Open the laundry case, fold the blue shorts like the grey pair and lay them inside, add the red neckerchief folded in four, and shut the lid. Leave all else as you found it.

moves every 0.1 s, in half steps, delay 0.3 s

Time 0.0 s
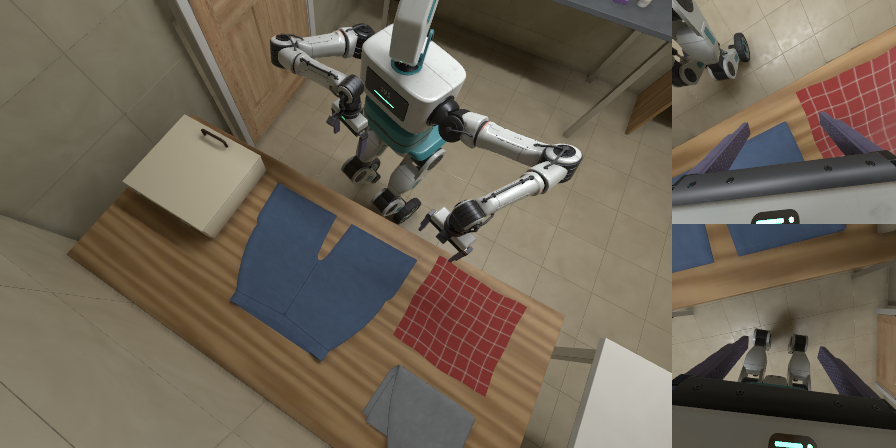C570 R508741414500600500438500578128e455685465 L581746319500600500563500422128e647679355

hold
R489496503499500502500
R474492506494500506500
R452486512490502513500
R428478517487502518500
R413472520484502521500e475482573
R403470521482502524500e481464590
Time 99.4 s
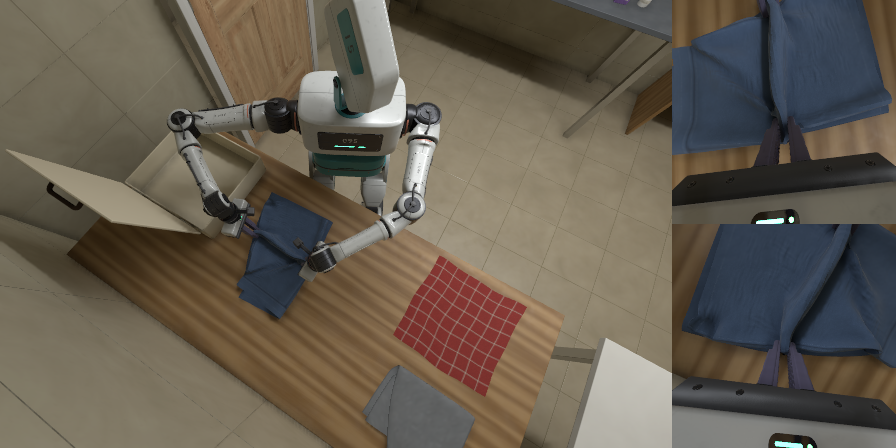C570 R419779339521598495478500403013e372706409 L468778310470594517550500587014e552713337

R499508502502500501495 L503510499499500497495
R499508502502500501495
hold
hold
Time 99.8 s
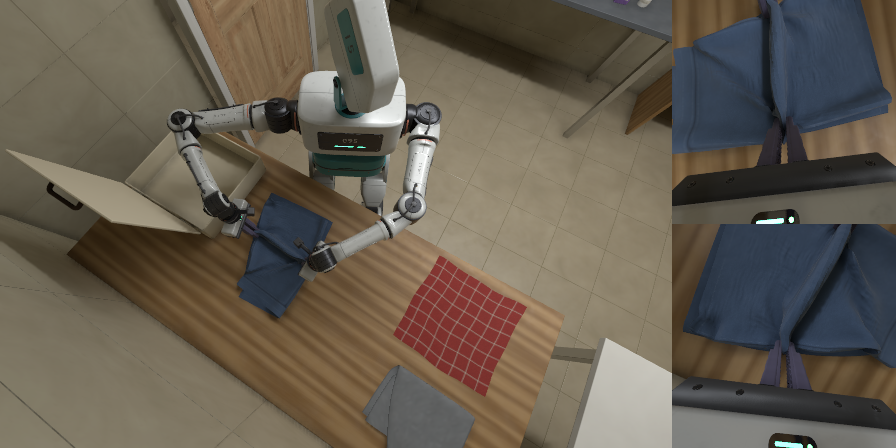C570 R419779339521598495477500403009e372706409 L468777310470594517550500587009e553713337

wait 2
R498494503501504503500 L503498499
R498480503500508504500 L503484499498500499500
R497464501497510505500 L503466499496500503500
R497452501496512507500 L503452499494500503500
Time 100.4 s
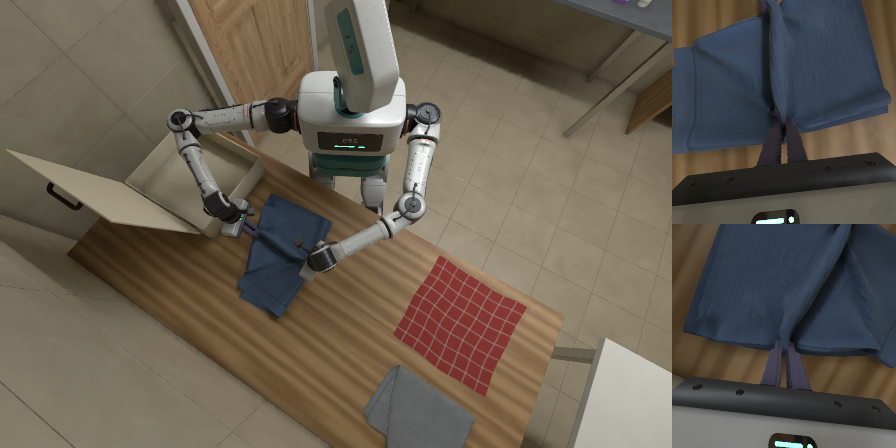C570 R419778339520598495476500403008e372706409 L468777310470594517550500587008e553713337

R499446502496512507500 L504446500495500502500
R499448502497512505500 L504448500495500502500
R497448501497514505500 L503448499496500503500
R497450501497514505500 L504448497496500503500
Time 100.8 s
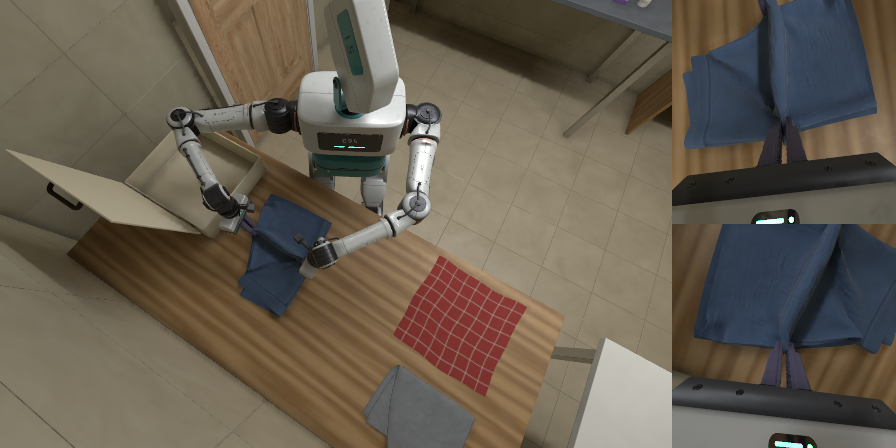C570 R419768339515598490468496405008e372705411 L468768310468594514550504587008e556708336

R499458502499512506500 L504456497496500503500
R499468502500508504500 L504466500
R498482499 L503480499498500499500
R497494501499502502500
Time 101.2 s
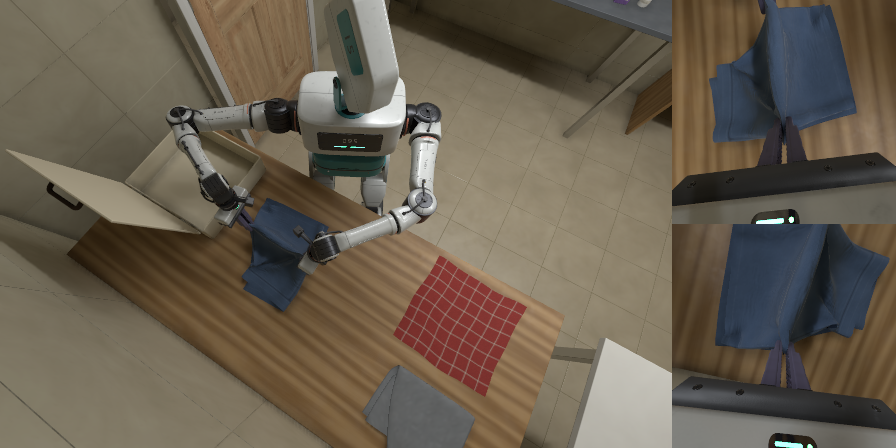C570 R419759339511598487460492409008e372704411 L468759310467594511550508586008e558704336

hold
hold
hold
hold
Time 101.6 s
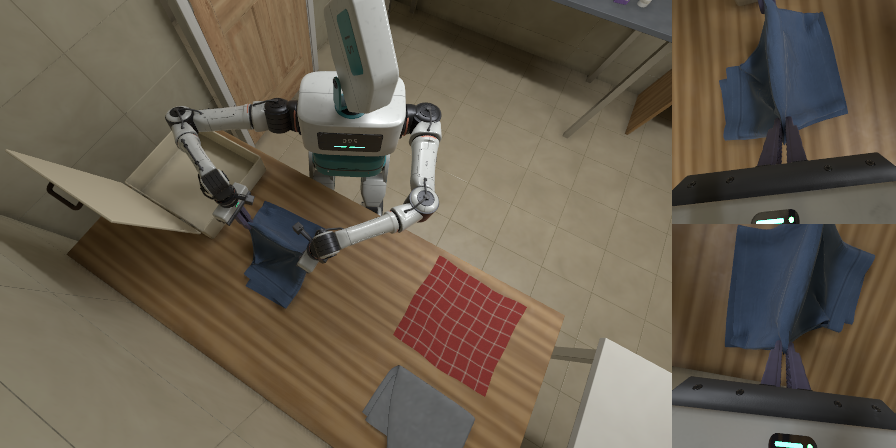C570 R419756339509599486458491410008e372703410 L468755310466594510550509586008e558702336

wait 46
R498490499502506501500 L500490500
R498476499499510502500 L499478502497498501500
R498458499498508503500 L499460502496498503500
R497444501495502504500 L498444499496500503500
R497436501495500504500 L498434499494500503500
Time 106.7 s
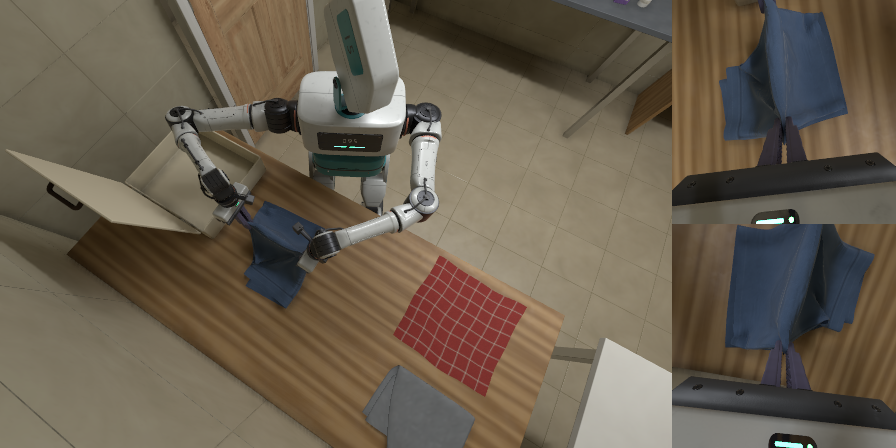C570 R419755339509599486456491410008e372703410 L468755310467594510550508586008e558701336

R497432501493500505500e504478493 L498430499491500504500
R498430499492500507500 L500428500490500506500
R498430499491502508500 L498428499490500506500
R498430499491502508500 L498430499487500507500
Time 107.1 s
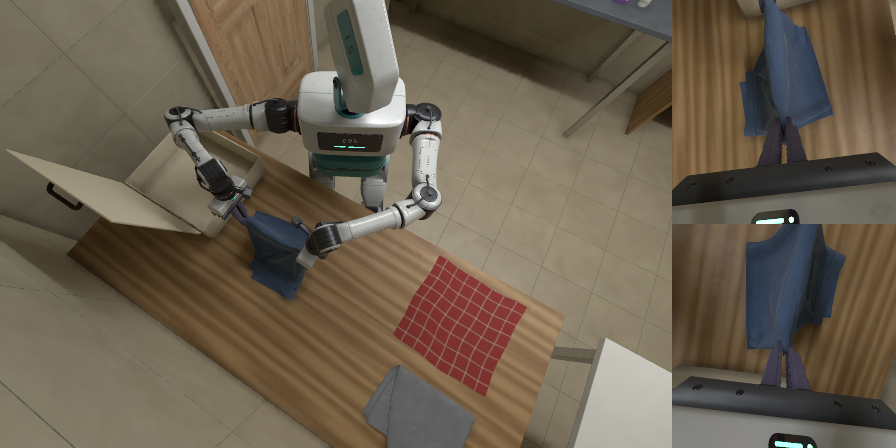C570 R418744339506598483454487412008e373701408 L468744310464593507549513586008e559696336

R498428499488500509500 L500428500487500507500
R500428500488500509500 L500428500486500508500
R499430502487502511500 L500428500486500508500
R500430500484502512500 L501430498483500509500
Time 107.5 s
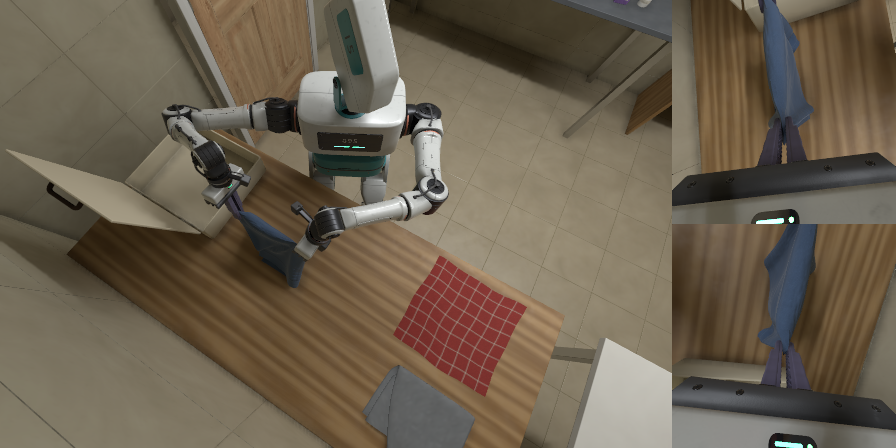C570 R418728339500597476454478414008e374696406 L467729310460592499548522585008e561688337

R500430500481500513500 L500430500481500510500
R500430500481502513500e510466494 L500428500480500512500
R500430500480502514500 L502428501479500513500
R500434500478502515500e509468500 L502434501477500512500
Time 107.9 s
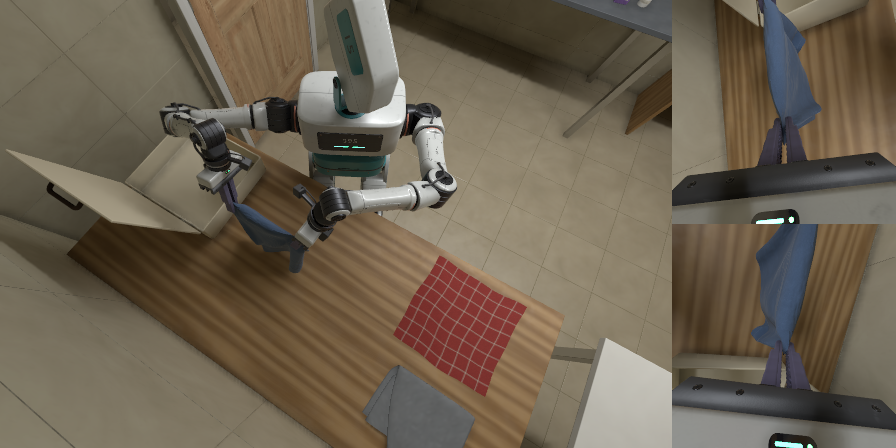C570 R418713339492594466456466417008e375691402 L467713310455589489547534582008e564681339

R499442502479502513500e507470508 L500440500480500512500
R497456501485502510500e506474510 L498454499483500509500
R498470499492502507500e504482505 L500470500490500506500
R501484498495500504500e503490502 L501486498494500503500
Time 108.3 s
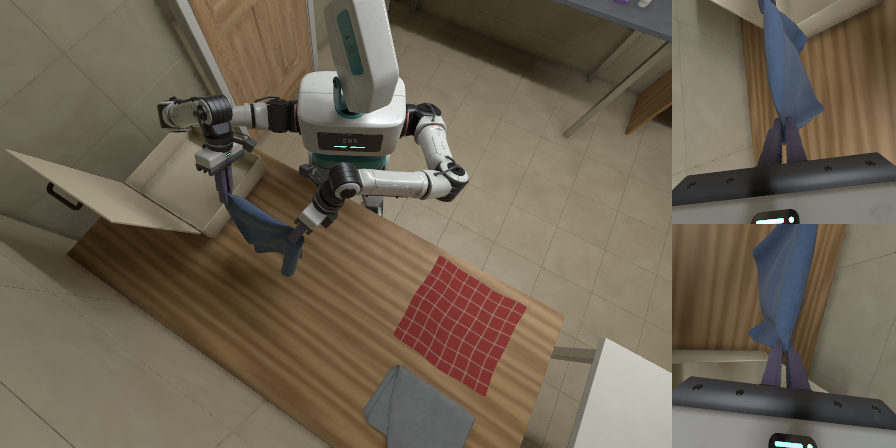C570 R418698339482586452460450424008e377684401 L468698310447581476543550575008e570675341

hold
hold
hold
hold
